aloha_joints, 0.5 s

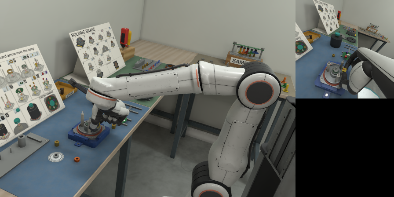R joints 12 -10 122 -69 83 104, 450 -248 911, 27 -17 -95, -45 -89 3, 2, tips 25 50 154, 26 81 156, 9 64 89, -14 61 79, -32 60 72. Torso joints 315. Base. Camera 355 604 1489, -8 -89 -45, -99 2 14
[0.212, -0.183, 2.124, -1.204, 1.441, 1.807, 0.01, 0.025, 0.050, 0.154, 0.026, 0.081, 0.156, 0.009, 0.064, 0.089, -0.014, 0.061, 0.079, -0.032, 0.060, 0.072, 0.315, 0.000, 0.000, 0.000]

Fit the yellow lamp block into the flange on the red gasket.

[0.220, -0.204, 2.150, -1.185, 1.394, 1.845, 0.00, 0.026, 0.061, 0.149, 0.028, 0.071, 0.151, 0.009, 0.064, 0.089, -0.014, 0.062, 0.079, -0.031, 0.060, 0.072, 0.315, 0.000, 0.000, 0.000]
